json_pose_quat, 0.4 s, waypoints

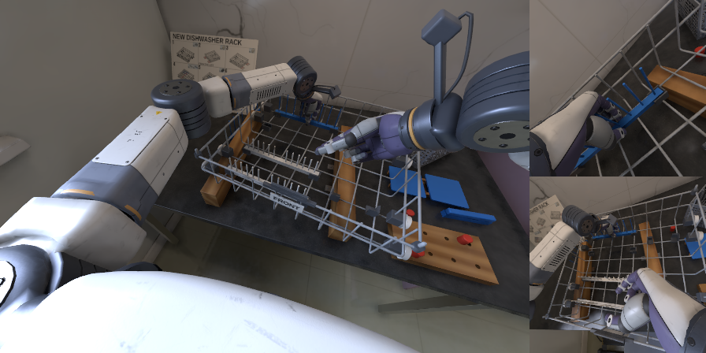R 412 -18 260, -14 81 -57, 84 -20 -50, 27, tips 16 18 125, 15 76 126, 7 43 74, -10 40 66, -21 39 60. L 743 25 94, -1 -1 -100, -94 34 0, 7, tips 15 -35 124, 21 -58 125, 3 -55 125, -13 -53 121, -28 -53 110. Base. Camera 118 22 509, 60 17 -78, 28 -96 0
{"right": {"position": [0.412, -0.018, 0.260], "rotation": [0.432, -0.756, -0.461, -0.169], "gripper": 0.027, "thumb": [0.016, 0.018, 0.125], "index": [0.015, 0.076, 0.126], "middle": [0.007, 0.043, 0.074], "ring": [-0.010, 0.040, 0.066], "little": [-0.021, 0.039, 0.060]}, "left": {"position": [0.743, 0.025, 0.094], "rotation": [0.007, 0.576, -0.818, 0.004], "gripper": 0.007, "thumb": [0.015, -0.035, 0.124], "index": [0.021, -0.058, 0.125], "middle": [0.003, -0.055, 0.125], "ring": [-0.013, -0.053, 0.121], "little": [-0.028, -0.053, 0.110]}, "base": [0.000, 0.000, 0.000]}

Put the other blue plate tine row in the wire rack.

{"right": {"position": [0.415, -0.019, 0.259], "rotation": [0.433, -0.756, -0.460, -0.168], "thumb": [0.015, 0.018, 0.125], "index": [0.015, 0.077, 0.126]}, "left": {"position": [0.743, 0.024, 0.100], "rotation": [0.013, 0.578, -0.816, -0.002], "gripper": 0.000, "thumb": [0.024, -0.085, 0.089], "index": [0.019, -0.029, 0.110], "middle": [0.005, -0.040, 0.117], "ring": [-0.012, -0.047, 0.118]}}
